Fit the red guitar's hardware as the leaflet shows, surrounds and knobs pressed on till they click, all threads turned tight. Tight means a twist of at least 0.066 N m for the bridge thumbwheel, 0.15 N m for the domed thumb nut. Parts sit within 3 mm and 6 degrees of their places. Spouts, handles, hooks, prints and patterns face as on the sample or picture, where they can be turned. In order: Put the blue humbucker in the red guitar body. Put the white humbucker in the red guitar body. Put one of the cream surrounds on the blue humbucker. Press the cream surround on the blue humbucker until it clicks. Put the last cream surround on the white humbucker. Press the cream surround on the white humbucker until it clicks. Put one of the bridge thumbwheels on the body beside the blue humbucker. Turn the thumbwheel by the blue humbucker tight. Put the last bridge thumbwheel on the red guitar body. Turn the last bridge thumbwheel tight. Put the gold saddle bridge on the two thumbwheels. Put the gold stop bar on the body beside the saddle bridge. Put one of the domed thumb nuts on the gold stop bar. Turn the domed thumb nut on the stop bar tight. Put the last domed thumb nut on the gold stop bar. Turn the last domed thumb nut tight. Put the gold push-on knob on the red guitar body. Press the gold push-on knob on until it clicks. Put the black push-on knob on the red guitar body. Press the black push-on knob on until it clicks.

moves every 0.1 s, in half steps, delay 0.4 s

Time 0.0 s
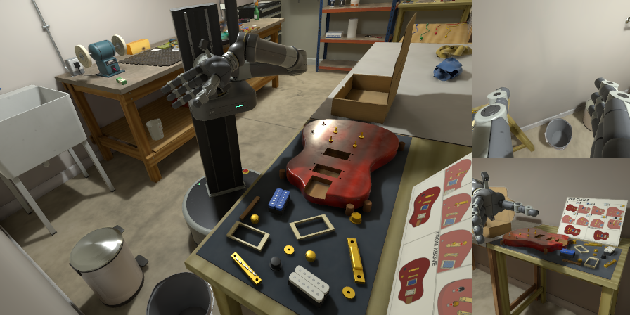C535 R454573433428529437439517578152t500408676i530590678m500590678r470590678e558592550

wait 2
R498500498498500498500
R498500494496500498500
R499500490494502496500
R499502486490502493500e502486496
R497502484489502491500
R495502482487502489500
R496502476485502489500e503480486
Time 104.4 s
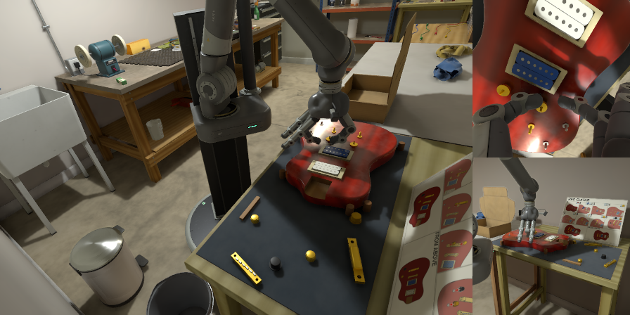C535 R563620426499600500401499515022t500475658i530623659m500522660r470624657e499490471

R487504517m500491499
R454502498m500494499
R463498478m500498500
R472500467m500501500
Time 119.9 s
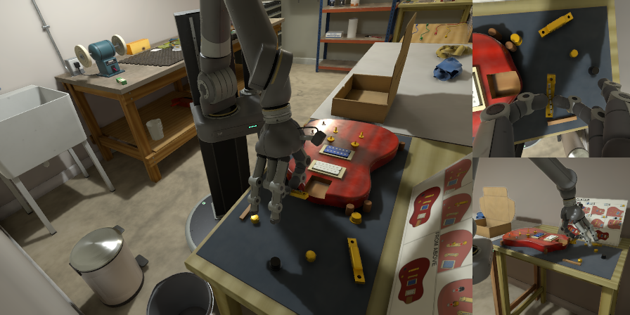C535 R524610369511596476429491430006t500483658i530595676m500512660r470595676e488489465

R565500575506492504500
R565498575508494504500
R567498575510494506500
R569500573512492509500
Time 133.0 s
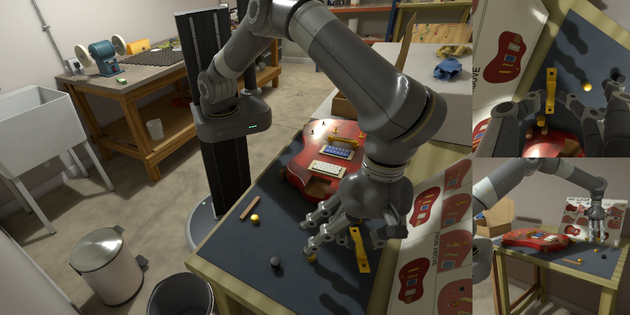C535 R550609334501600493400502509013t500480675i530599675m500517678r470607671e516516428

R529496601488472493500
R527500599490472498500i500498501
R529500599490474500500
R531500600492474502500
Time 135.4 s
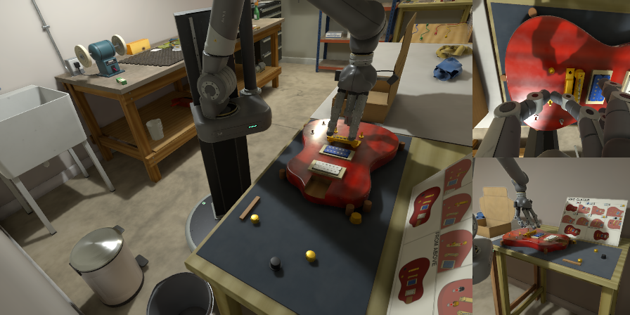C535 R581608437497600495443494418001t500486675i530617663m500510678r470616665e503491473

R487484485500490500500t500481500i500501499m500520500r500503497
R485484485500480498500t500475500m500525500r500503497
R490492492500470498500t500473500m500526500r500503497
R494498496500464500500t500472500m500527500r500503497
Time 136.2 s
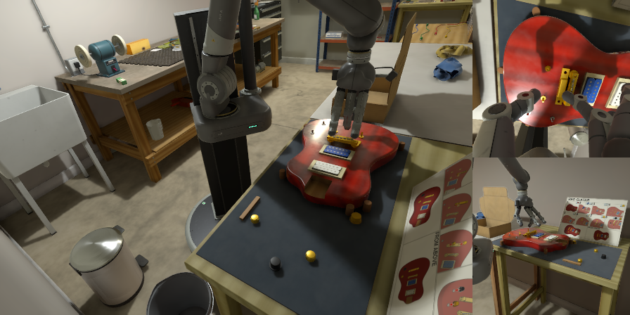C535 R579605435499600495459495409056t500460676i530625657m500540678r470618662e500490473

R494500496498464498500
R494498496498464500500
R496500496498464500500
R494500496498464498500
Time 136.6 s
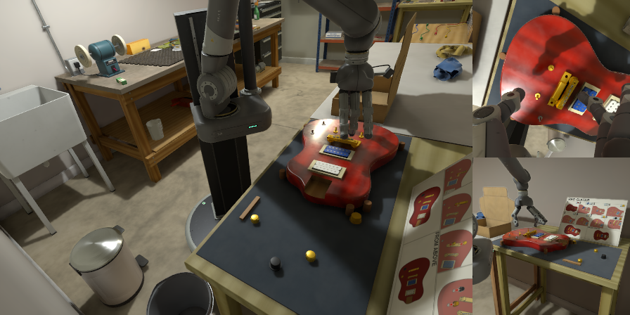C535 R578605433502600495491495401109t500433676i530625657m500566679r470623658e497489474

R494500494498464498500
R494500494498464498500
R496500496498464498500
R494498496498464500500
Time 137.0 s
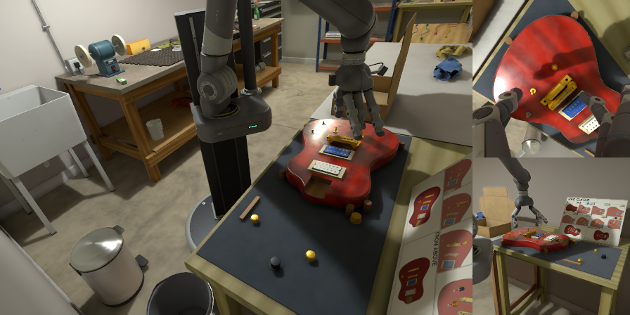C535 R577605432505600494519493402111t500432676i530625657m500566679r470625657e495489474

R494498496496464500500
R494500496496464498500
R494502494496464498500
R494502494496464500500
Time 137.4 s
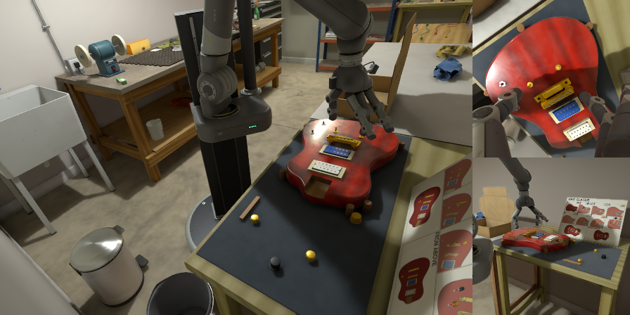C535 R576605431507600494546491412111t500432676i530625657m500566679r470625657e493488474

R496502496496464500500
R494506496496470498500
R494512494496476498500
R496510496498486500500
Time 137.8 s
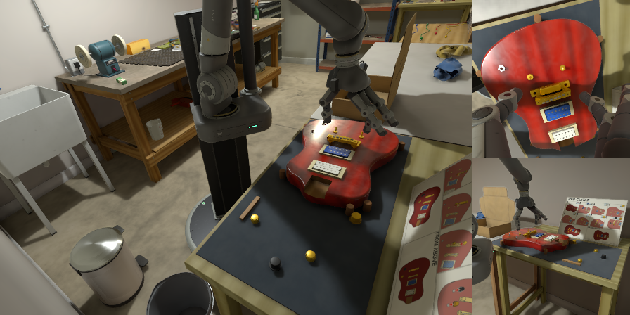C535 R575605430510599493567488426111t500432676i530625657m500566679r470625657e491488474

hold
R500500500500500500500
hold
hold
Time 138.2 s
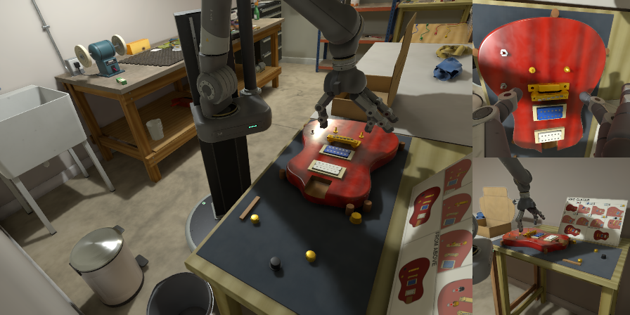C535 R574607429512599493581486443111t500432676i530625657m500566679r470625657e491488474

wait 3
R500514498504500506500
R502528498507500512500
R504536496507500514500
R502532496507498512500
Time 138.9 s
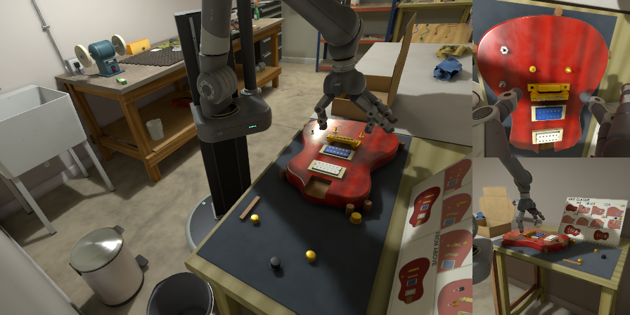C535 R574607429512599493581486444111t500432676i530625657m500566679r470625657e491488474

R500524498506500508500
R500516500504500504500
R502508500
hold
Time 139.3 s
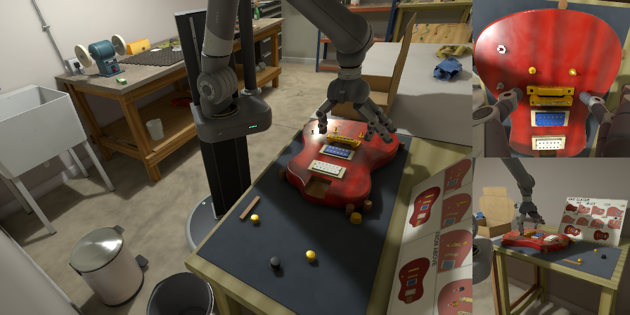C535 R574615428502600499583498444111t500432676i530625657m500566679r470625657e500491468

R500504500500500502500
hold
Rm500501500
Rt500506500m500496500
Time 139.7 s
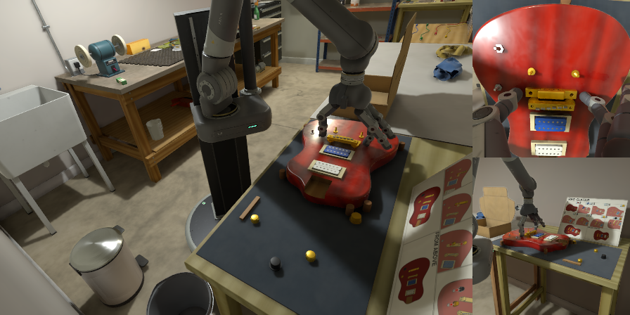C535 R574616428501600500582499443110t500432676i530625657m500566678r470625657e502491467

R500502500500500500500
Rt500505500m500495500
Rm500495500
R500502500m500495500
Rm500495500
Rt500498500m500494500
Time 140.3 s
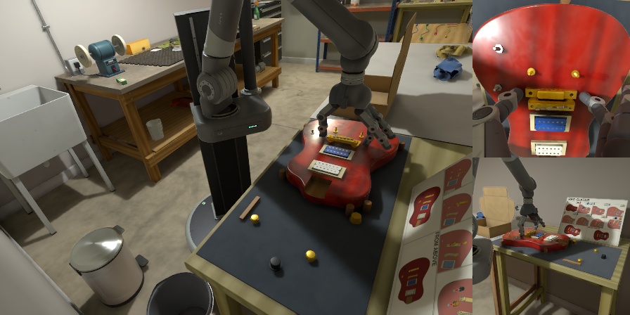C535 R574616428501600500582499443105t500435676i530625657m500564678r470625657e502491467

Rm500494500
Rm500494501
Rm500494501
hold
Rm500495500
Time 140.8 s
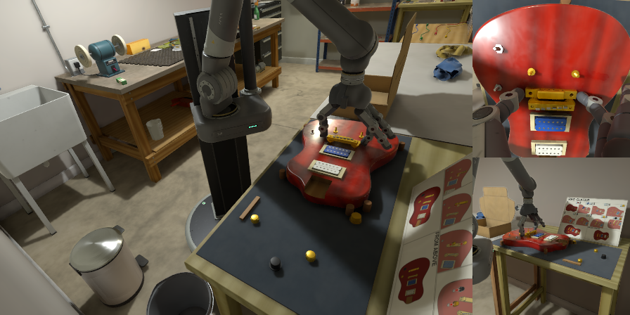C535 R574616428501600500582499443100t500435676i530625657m500559678r470625657e502491467

hold
Rm500495500
Rt500504500m500499500
Rt500509500i500497502m500492500r500497503
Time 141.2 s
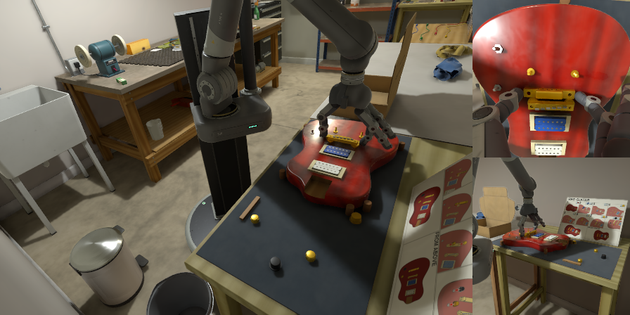C535 R574616428501600499582499443098t500433676i530625657m500556678r470625657e501491467

R498500500i500493505r500493506
Ri500493506m500490500
R500500500
Ri500496503r500495503
Ri500495504r500495504
hold
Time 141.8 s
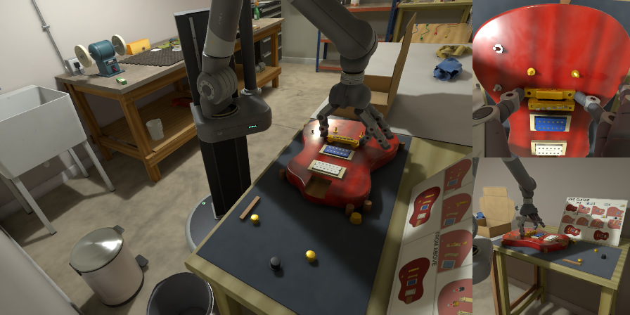C535 R574616428501600500582499443095t500437676i530618662m500555678r470619662e501491467

hold
R500498500
R500496502
R502496504t500507500m500490499
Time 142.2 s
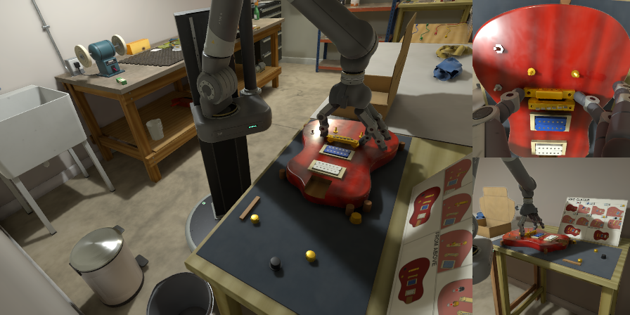C535 R574616428501600500582499443094t500436676i530614666m500555678r470614666e501491467

R504496506
R506496506t500507500m500493500
R504496506t500508500i500499500m500493500
R502498504t500508500i500498501m500493500r500499500
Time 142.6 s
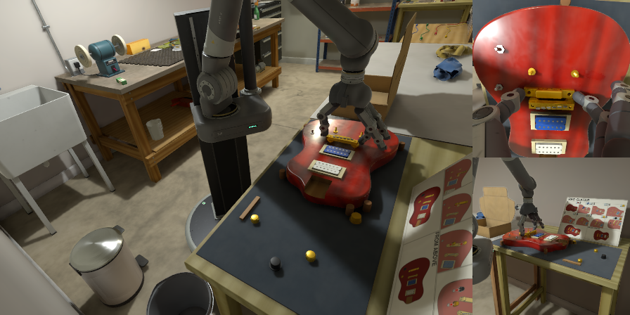C535 R574615429501600500582499443088t500439676i530613666m500550678r470613666e501491468

Rt500509500i500496502m500490499r500498501
Rt500510500i500495503m500489499r500496502
Rt500511499i500494504m500487498r500493504
Rt500511499i500494504m500486498r500492505
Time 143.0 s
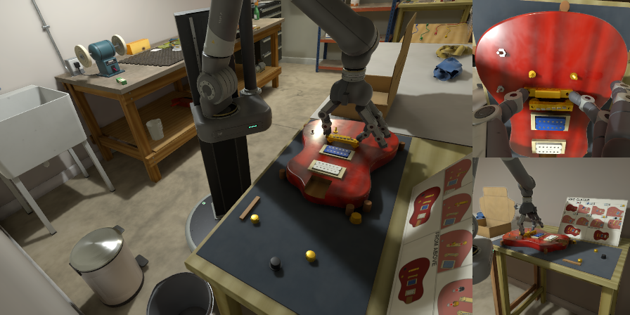C535 R575614430501600500582499443072t500447676i530611668m500542678r470612667e501491468

R502500500t500511499i500494503m500484497r500493504
R506502498t500512499i500494503m500483497r500493504
R512502493t500513499i500494503m500482497r500494503
R517502489i500495503r500494503
R525502485
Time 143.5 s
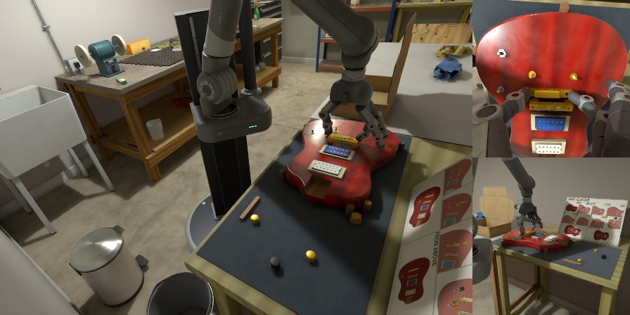C535 R575614430501600500582499443072t500448676i530604672m500543678r470605671e501491468

R529502481
R531502479i500498501r500498501
R531502479
R531502479
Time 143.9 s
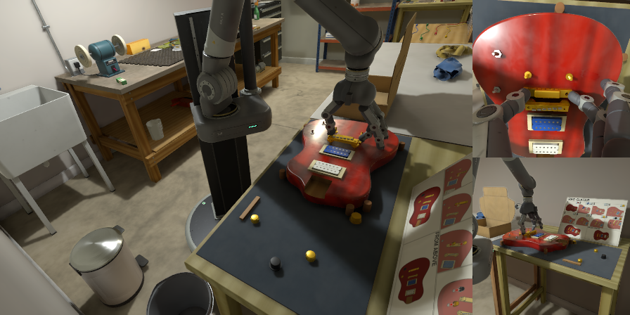C535 R579614428501600500582499443072t500448676i530597675m500543678r470597675e504492466

R527502481
R523500483
R519500485
R514500491
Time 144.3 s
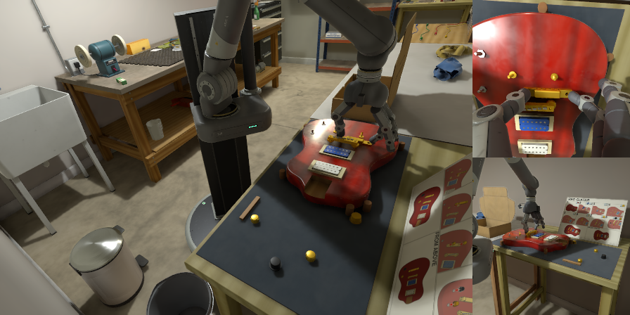C535 R586614423500600500582500443072t500448676i530596676m500543678r470596676e510495462

R508500494
R504500498
hold
hold
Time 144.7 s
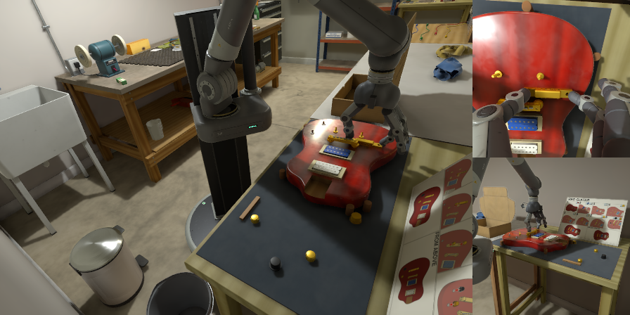C535 R590614420500600500582500443073t500448676i530595676m500544678r470595676e513497460

hold
hold
R500496500
R500494500
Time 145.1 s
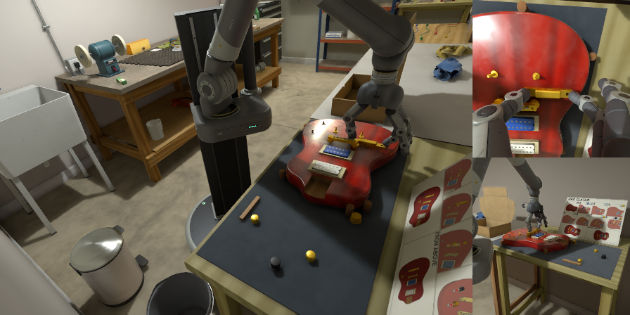C535 R591614420500600500582500443073t500447676i530595676m500544678r470595676e514498460

R500492500
hold
hold
R500498498
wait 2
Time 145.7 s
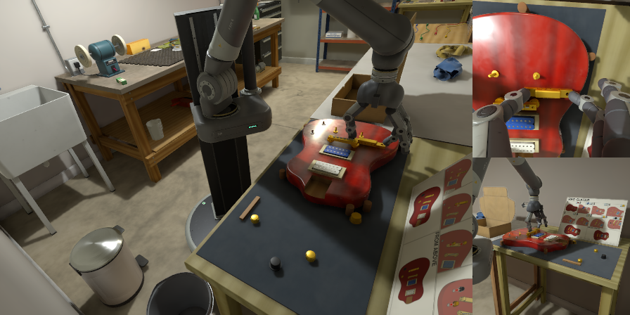C535 R591613420501600500582499443073t500447676i530595676m500544678r470595676e513497460

hold
R500504500
R502506498
R502506498
R500504500
hold
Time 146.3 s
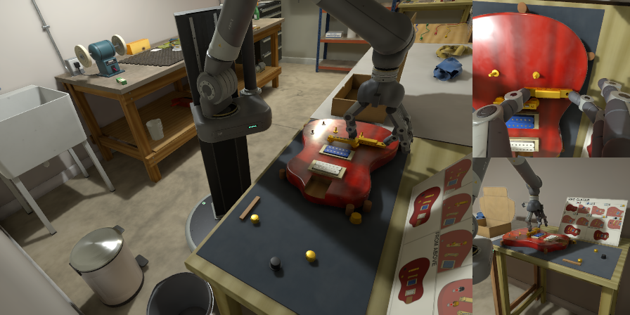C535 R591613420501600500582499443073t500447676i530595676m500544678r470595676e513497460

hold
hold
Rt500512499i500502499m500483497r500502499
Rt500504499i500514492m500495499r500514493
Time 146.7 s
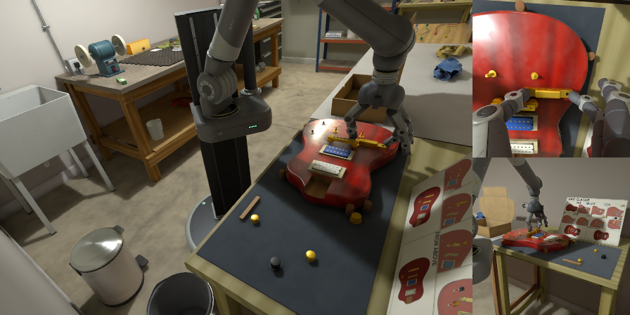C535 R591614420501600500582499443073t500447676i530595676m500544678r470595676e514498460

R500498500t500496500i500523486m500509500r500521487
Rt500494500i500521486m500514500r500524484
Rt500492500i500515488m500514500
Ri500509492m500507499r500509493
hold
Ri500503498
